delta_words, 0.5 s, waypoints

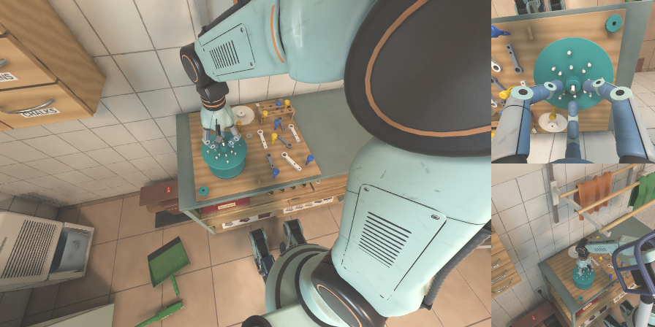R -77 436 338, 2 100 -2, -93 3 37, 36, tips 0 -27 146, 22 13 146, -22 13 146. Base. Camera 596, 0 87 50, 100 0 0

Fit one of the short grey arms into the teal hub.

R right 72 up 11 away 15 tipaway 1 ccw 2 tipleft 1 open 2t500499500i501501500m499501500 B500500500
